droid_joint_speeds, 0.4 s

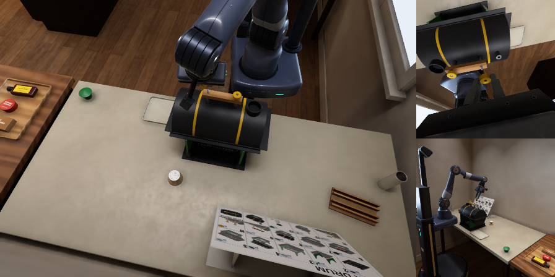R joints 29 26 76 -12 104 -26, 352 -214 1121, -47 3 -88, -6 -100 0, 25. Torso joints 521. Base. Camera 799 -197 1630, -47 0 -88, -3 100 1

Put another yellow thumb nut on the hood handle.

[-0.13, -0.01, 0.16, -0.10, -0.13, -0.14, 1.00, 0.000, 0.000, 0.000, 0.000]
